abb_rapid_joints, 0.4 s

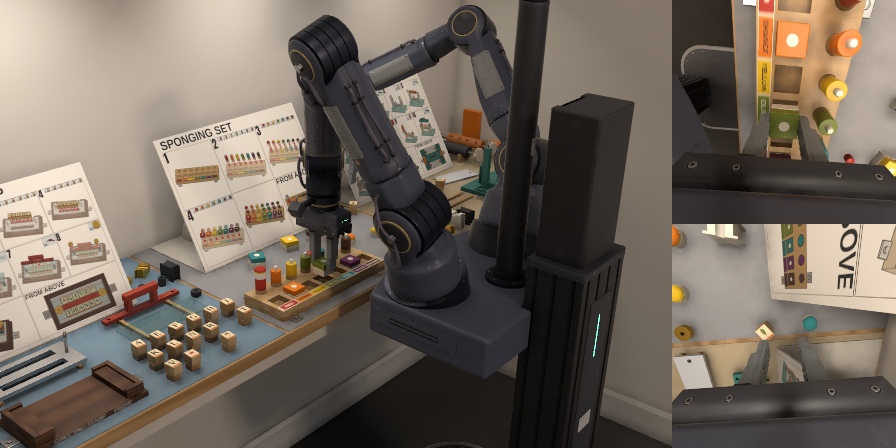R joints 4 42 15 85 -32 58 -66, 540 -170 93, 3 5 -100, 100 2 3, 34. L joints 2 19 14 136 -43 37 -42, 299 175 62, 0 0 -100, 100 0 0, 31. Torso joints 486. Base. Camera -777 1362 840, 61 -69 -40, -75 -66 1
T_ROB_R: MoveAbsJ [4.1,42.0,14.8,85.4,-32.2,58.2,-66.1], vmax, fine, tool0;
T_ROB_R: g_MoveTo 33.6;
T_ROB_L: MoveAbsJ [2.2,19.4,13.6,136.0,-42.5,37.2,-42.0], vmax, fine, tool0;
T_ROB_L: g_MoveTo 31.2;
Set_torso [485.7];
Set_base [0.0,0.0,0.0];

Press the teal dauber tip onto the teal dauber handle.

T_ROB_R: MoveAbsJ [4.3,47.6,14.5,77.8,-32.5,58.9,-68.0], vmax, fine, tool0;
T_ROB_L: MoveAbsJ [1.1,22.0,11.5,136.7,-46.8,34.4,-38.3], vmax, fine, tool0;
T_ROB_L: g_MoveTo 0.0;
Set_base [0.0,0.1,0.0];
